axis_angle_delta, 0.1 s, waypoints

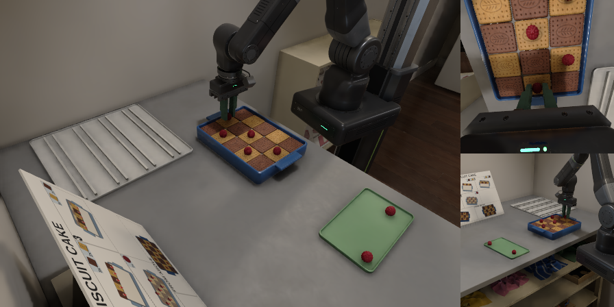R 483 -58 915, 0 0 -100, 98 21 0, 21. Base. Camera 885 628 1419, -40 -66 -64, -87 49 4

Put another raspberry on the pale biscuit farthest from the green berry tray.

position: 0.1 0.0 -0.7; rotation: -0.84 -0.35 0.42 0.4; gripper: 2.0
base: 0.0 0.0 0.0
